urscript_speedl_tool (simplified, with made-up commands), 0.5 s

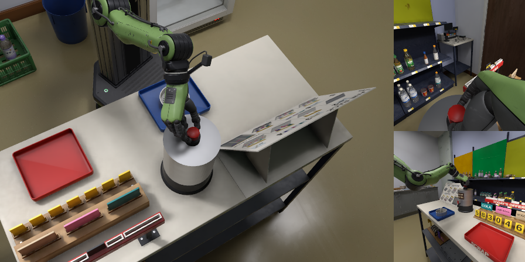R 74 947 504, 49 83 -27, -49 0 -87, 16, tips 15 25 124, 15 70 125, 6 43 74, -10 41 66. Base. Camera 2058, 8 88 47, 100 -9 0

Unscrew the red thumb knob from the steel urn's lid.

speedl(in_tool([0.000, 0.001, 0.001, 0.11, -0.47, -0.25]), a=5)
rq_move(254)
set_thumb([0.002, 0.032, -0.009])
set_index([0.005, -0.035, -0.010])
set_middle([0.000, 0.000, -0.010])
set_ring([0.000, 0.000, -0.011])
set_base([0.000, 0.000, 0.000])
